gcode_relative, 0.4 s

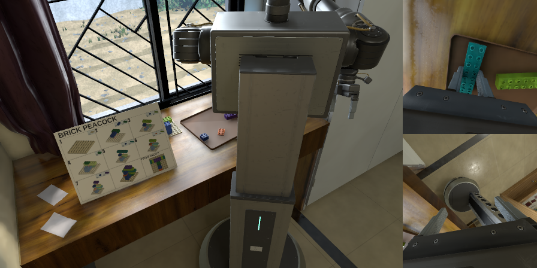R 251 -314 216, -35 1 -94, -87 -37 32, 110. L 611 139 23, 0 0 -100, -72 -70 0, 30. Base. Camera -810 65 924, 77 15 -63, 15 -99 -5

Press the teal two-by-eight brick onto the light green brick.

T2 G91 G1 X-6.7 Y9.6 Z32.3 A0.0 B0.0 C0.0 S0.0
